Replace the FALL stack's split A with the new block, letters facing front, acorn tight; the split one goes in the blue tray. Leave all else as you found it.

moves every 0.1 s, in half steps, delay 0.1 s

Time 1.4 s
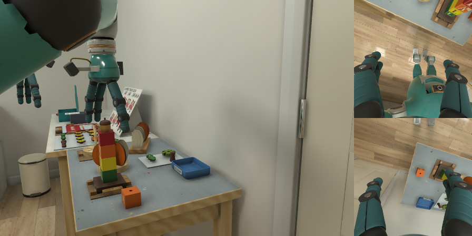C511 R460530393499600500431500573126t500425646i512574647m488574647e469485321 L388523446500600500568500427126t500575645i512426647m488426647e320483473

hold
B505501500
B518503500
B532505500
B539506500
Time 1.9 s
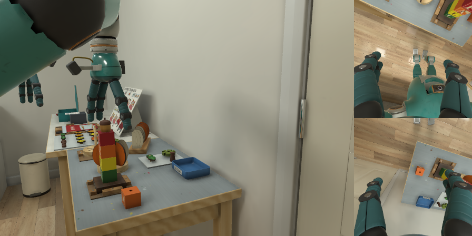C511 R462529396500600500431500573126t500425646i512574647m488574647e471485323 L390522449500600500568500427126t500575645i512426647m488426647e321483475

B534505500
B520503500
hold
hold
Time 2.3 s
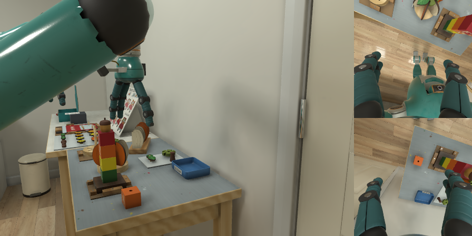C511 R471530408499600499431500573126t500425646i512574647m488574647e480485334 L399523461499600499568500427126t500575645i512426647m488426647e330483486

hold
hold
hold
hold
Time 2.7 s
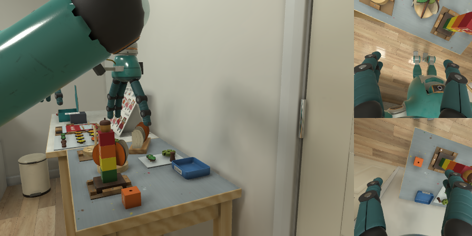C511 R470530406499600500431500573126t500425646i512574647m488574647e479485334 L398523460500600500568500427126t500575645i512426647m488426647e330483486

hold
R512500486t500505500i500495500m500495500 L519500494500528500500t500495500i500505500m500505500
R524500476t500512500i500488500m500488500 L540502488500560500500t500488500i500512500m500512500
R533502467 L555502480500578500500t500488500i500512500m500512500
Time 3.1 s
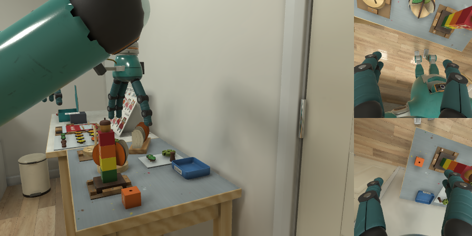C511 R472530404499600500431500573120t500431646i512568647m488568647e480486331 L402523458500600500551500414121t500570646i512432647m488432647e334483486

R533500465t500510499i500490499m500490499 L558502477500586500500t500490500i500511500m500511500e564502493
R528500469t500507500i500489500m500489500 L560502477500590500500t500493500i500511500m500511500e564502490
R522500477t500506500i500489500m500489500 L562502479501592499500t500495500i500511500m500511500e566506489
R513500488t500506500i500495500m500495500 L559502479501592499500t500495500i500511500m500511500e566512489
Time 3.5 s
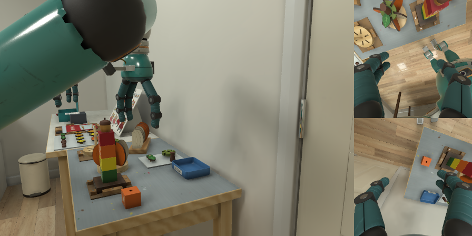C511 R478530398499600500431500573098t500441646i512556647m488556647e480488326 L413523454499600500496500400098t500559646i512444647m488444647e345483485

Rt500506500i500496500m500496500 L559502479500592500500t500494500i500511500m500511500e564514487
Rt500505500i500500499m500500499 L559502479499590499500t500492500i500511500m500511500e564516484
Rt500504501i500492500m500492500 L559502479499590499500t500492500i500511500m500511500e562516482
Rt500499500i500498500m500498500 L560504480500592500500t500491500i500511500m500511500e559508473
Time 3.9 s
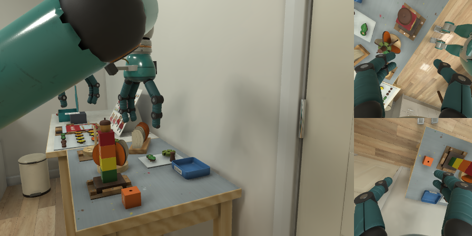C511 R479530397499600500431500573087t500447646i512551646m488551646e481488325 L426523449500600500434500425077t500552646i512457647m488457647e360486482

Rt500502500i500497501m500497501 L562502479501592499500t500491500i500505500m500505500e554498467
Rt500514499i500490500m500490500 L560502477501592499500t500491500i500505500m500505500e552502466
Rt500502499i500501500m500501500 L556500478500588500500t500491500e554510467
L549502482500576500500t500498499i500503499m500503499e547512471
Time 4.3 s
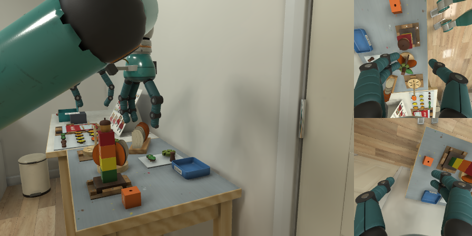C511 R479530397499600500431500573072t500455646i512544647m488544647e481488325 L439524444499600500401499484059t500541646i512465647m488465647e372487475

R500500500 L539502486499560499500t500488498i500511498m500511498
L520502492501534499500t500498500i500502500m500502500
L506500497t500489498i500506499m500506499
Lt500501501i500495501m500495501
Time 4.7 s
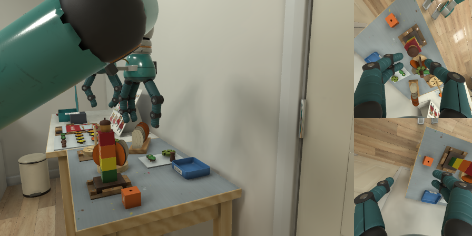C511 R479530397499600500431500573082t500450645i512548647m488548647e481488325 L446524442500600500402500520045t500534645i512471646m488471646e380490470

hold
Lt500504501
hold
hold
hold
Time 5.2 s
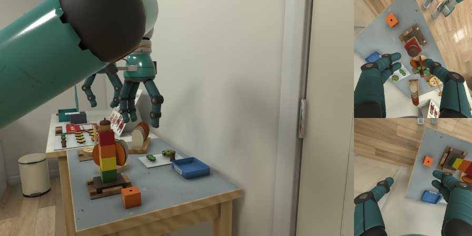C511 R479530397499600500431500573082t500450645i512549647m488549647e481488325 L446524442500600500402500520050t500534646i512467647m488467647e380489470

L499524499t500496500i500504500m500504500
L497546497t500494499i500505499m500505499
L499558499t500497500i500503500m500503500
L499558499t500493499i500505499m500505499
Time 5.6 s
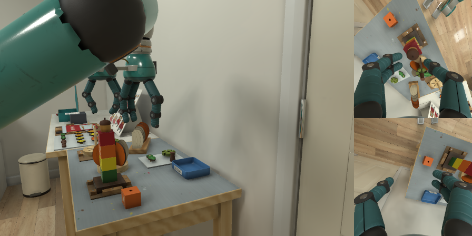C511 R479530397499600500431500573082t500450645i512549647m488549647e481488324 L445532441500600501402500520042t500530645i512471646m488471646e380493472

L499550499t500500501i500500501m500500501
L500538500t500501500
L500522500i500498500m500498500
hold
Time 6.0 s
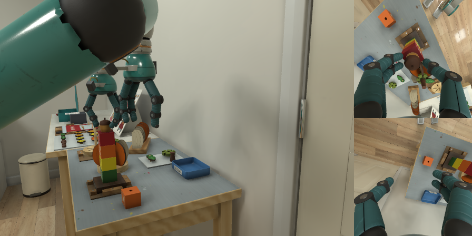C511 R479530397499600500431500573082t500450645i512549647m488549647e481488324 L445541441500600500402500520041t500530645i512471647m488471647e380497475

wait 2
Lt500496500i500504500m500504500
Lt500488500i500511500m500511500
L500500500500498500500i500511500m500511500
Lt500490500i500511500m500511500
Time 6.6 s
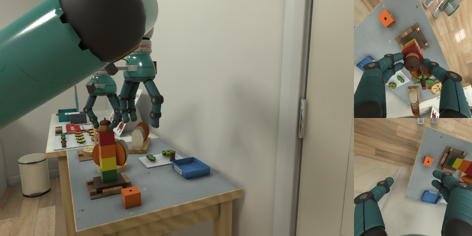C511 R479530397499600500431500573082t500450645i512549647m488549647e481488325 L445541441500600500402500519030t500523646i512477646m488477646e380498475

Lt500494497i500504498m500504498
L500500500500498500500t500482492i500511495m500512495
L500500500500496500500t500472485i500519491m500520491
L500498500499494499500i500520492m500521491
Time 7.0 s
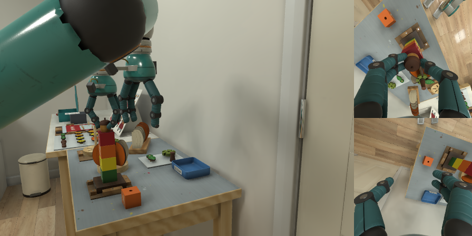C511 R479530397499600500431500573082t500450645i512549647m488549647e481488325 L445541441500600500402500518023t500520645i512481646m488480646e380498475

L500498500500482500500t500471485i500522491m500524490
L500498500499468501500
L500498497499462501500t500472486e494488497
L499498499500460500500
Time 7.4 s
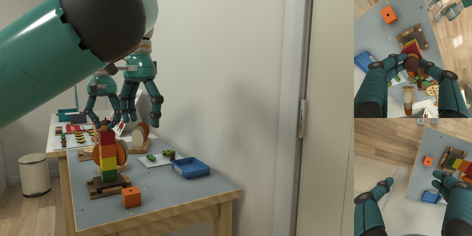C511 R479530397499600500431500573082t500450645i512549647m488549647e481488325 L445541441500600500400500501021t500519644i512481645m488480646e379496475

L499498499500458500500
L500498500500460500500
L500498500500476500500
hold
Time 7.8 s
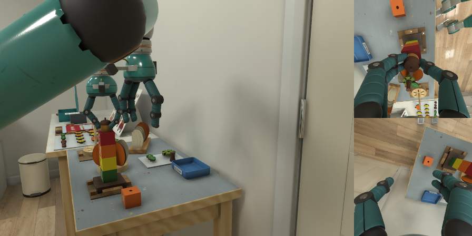C511 R479530397499600500431500573082t500450645i512549647m488549647e481488325 L445541441500600500404500472021t500519644i512481645m488480646e378495475

hold
hold
hold
L499496499
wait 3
L499496499499450501500t500474488i500520493m500522492
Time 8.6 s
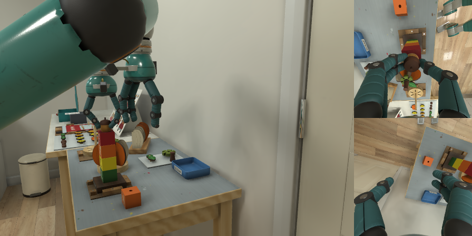C511 R479530397499600500431500573082t500450645i512549647m488549647e481488325 L445541441501600500404501471021t500519644i512481645m488480646e378495474

L500496497499402501500t500476489i500518493m500520492
L501496499500384500500t500478490i500517494m500519493e496476490
L501498499500382500500i500516494
L500498497497382500500t500479491m500518494e493476490
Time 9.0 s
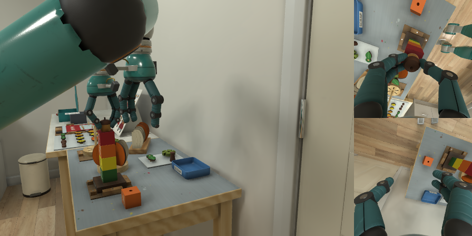C511 R479530397499600500431500573082t500450645i512549647m488549647e481488325 L445541441500600500435500424022t500519644i512481646m488480646e378492473

L501498499497382500500i500515495
L500496500500382500500t500480492m500517494
L501496499500384500500e494474487
L501498499499382499500
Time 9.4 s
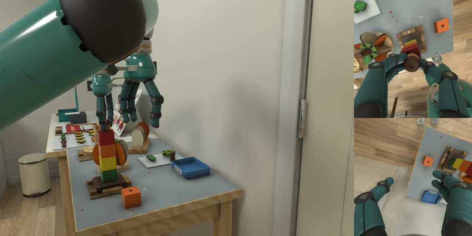C511 R479530397499600500431500573082t500450645i512549647m488549647e481488325 L446541441500600500517500401022t500520645i512481646m488480646e377488471

L503498500499382499500
L501498501499382501500e495478486
L501498501500384500500
L500496500500384500500
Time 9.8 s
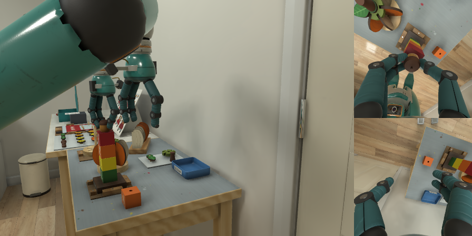C511 R479530397499600500431500573082t500450645i512549647m488549647e481488325 L446541441500600500592501460022t500520645i512481646m488480646e376481467

L499496501499382499500e492472483
L499498501499382499500t500481492i500514495
L499498501500382500500
L499498501500382500500e495472474
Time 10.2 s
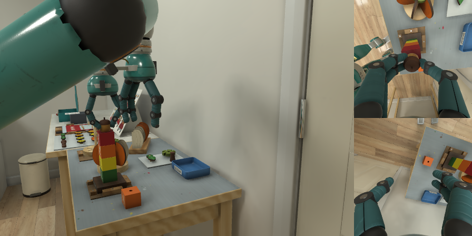C511 R479530397499600500431500573082t500450645i512549647m488549647e481488325 L446541441500600500594500534022t500520645i512481646m488480646e374477465

L500498500500380500500
L497498500500382500500
L497498500500384500500
L497498500500384500500e498484483
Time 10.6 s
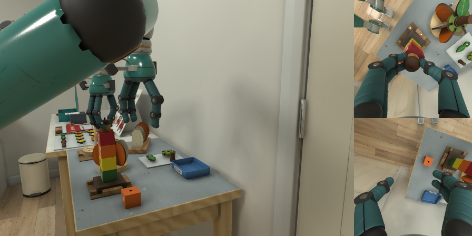C511 R479530397499600500431500573082t500450645i512549647m488549647e481488325 L446540441500600500533500594022t500520645i512481646m488480646e373472459

L499498499500386500500e499496496
L499498499500386500500
L497498500499388501500
L499496499500426500500
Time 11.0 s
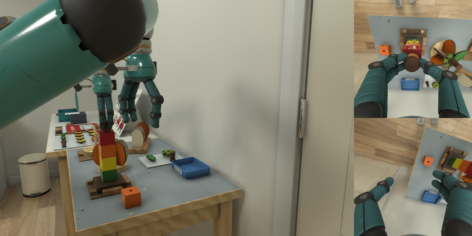C511 R479530397499600500431500573082t500450645i512549647m488549647e481488325 L445541442500600500451500587022t500520645i512481646m488480646e373469457

L500496500500472500500
L500498500
hold
L500498500500500500500t500483493i500512496m500514495
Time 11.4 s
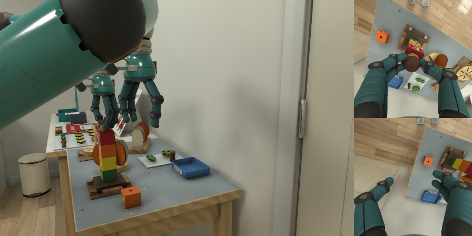C511 R479530397499600500431500573082t500450645i512549647m488549647e481488325 L445540441500600500425500566022t500520645i512481646m488480646e373467454

L500498500500496500500t500493498i500505499m500506499e500504506
L500498500500494500500t500501500i500499500m500499500e501506510
L500498500500494500500t500502500i500498500m500498500e501504507
L500498500500500500500t500503500i500497500m500497500e500504506
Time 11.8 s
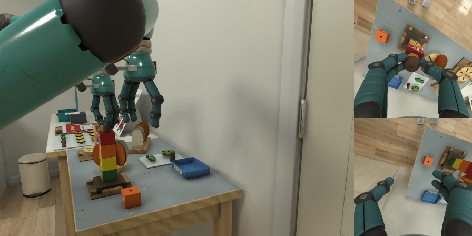C511 R479530397499600500431500573082t500450645i512549647m488549647e481488324 L445540441500600500423500564025t500521645i512480646m488478646e373468456

L499498499500540500500t500503500i500496500m500497500e503526530
L500500500500588500500t500506500i500494500m500494500e506550554
L503502503500612500500t500506500m500496500
L503500503500618500500t500505500
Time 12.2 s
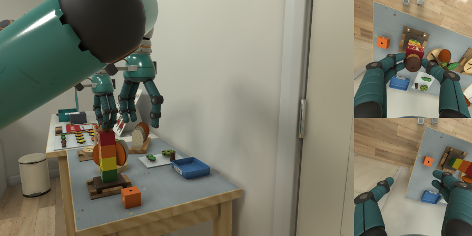C511 R479530397499600500431500573082t500450645i512549647m488549647e481488325 L445540441500600500455500590036t500527645i512475646m488474646e374476464

L501498499500620500500t500502500
L500500500501620499500t500499500i500499500
L501502501501618499500t500499500
L501502499500620500500
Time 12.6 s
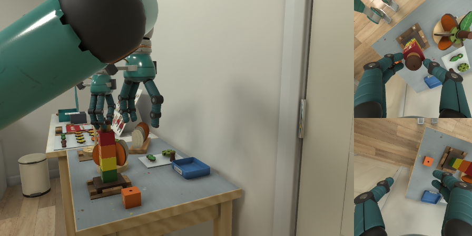C511 R479530397499600500431500573082t500450645i512549647m488549647e481488325 L446540441500600500542500591040t500530646i512472646m488473646e375482468

L501500499501618501500
L501500499501618501500
L501500499500620500500
L500500497500620500500e505518509
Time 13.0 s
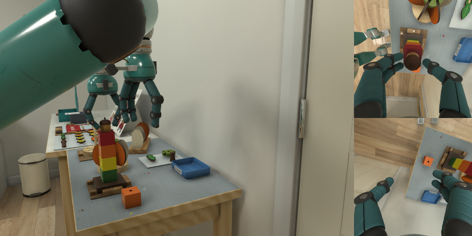C511 R479530397499600500431500573082t500450645i512549647m488549647e481488325 L446540441500600500597500525040t500529646i512472646m488473646e377488471

L499500499500618500500e501506504
L500500497500618500500
L499500499500620500500
L499502499500620500500
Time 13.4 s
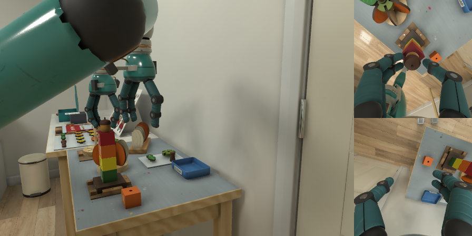C511 R479530397499600500431500573082t500450645i512549647m488549647e481488324 L446540441500600500586500450040t500529646i512472646m488472646e378490472

L499500499500618500500e505518506
L499500499500620500500
L499500501500618500500
L499500501500618500500
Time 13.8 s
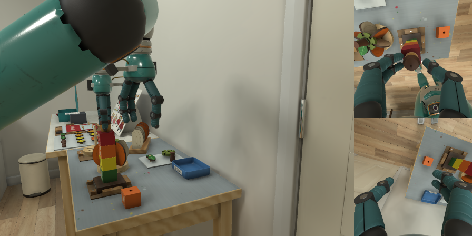C511 R479530397499600500431500573082t500450645i512549647m488549647e481488325 L445540441500600500515500401040t500529646i512472646m488472646e379494474

L499500501500620500500e503516506
L499500501500620500500
L499500501500620500500
L499502501500620500500
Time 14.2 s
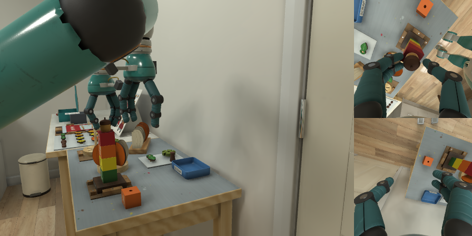C511 R479530397499600500431500573082t500450645i512549647m488549647e481488325 L445540441500600500425500434040t500529646i512472646m488472646e380500475

L500500500500620500500e504512502
L501500501501614499500
L500500500501580499500
L500500500500534500500
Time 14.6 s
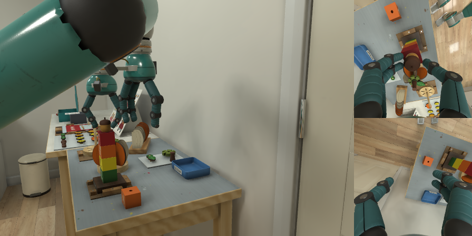C511 R479530397499600500431500573082t500450645i512549647m488549647e481488325 L445540441500600500400500505040t500529646i512472646m488472646e381502476

hold
hold
hold
hold
L500502500
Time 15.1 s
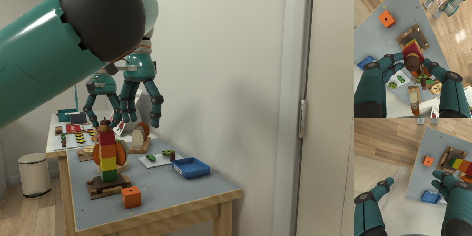C511 R479530397499600500431500573082t500450645i512549647m488549647e481488325 L445540441500600500402500519040t500529646i512472646m488472646e381502476

hold
hold
hold
L500500500500496500500t500493500i500506500m500506500
L500500500500492500500t500488500i500512500m500512500
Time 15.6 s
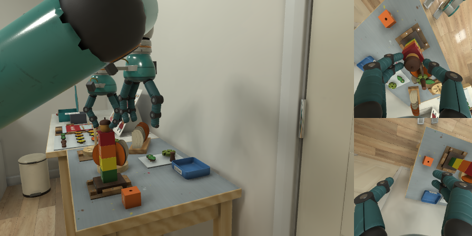C511 R479530397499600500431500573082t500450645i512549647m488549647e481488325 L445540441500600500402500518038t500528646i512473646m488473646e381502476

L500500500500492500500t500488500
L500500500500484500500t500498500i500501500m500501500
L500500500500446500500t500493496i500502498m500504497
L500500500500406500500t500487494i500507497m500510496
